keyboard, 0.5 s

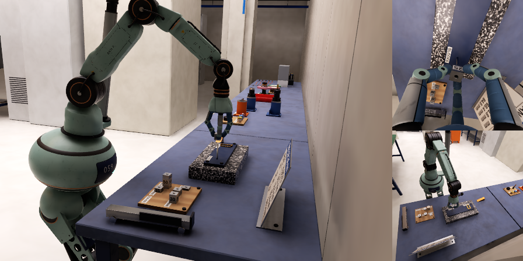R 100 335 1247, -1 100 1, 85 1 -52, 25, tips 0 -21 146, 17 10 146, -18 10 146. Base. Camera 1298, 1 25 97, 100 -4 0

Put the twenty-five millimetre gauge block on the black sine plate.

> d2 f16 s2 q1 x15 index 1 -1 1 middle 1 0 0
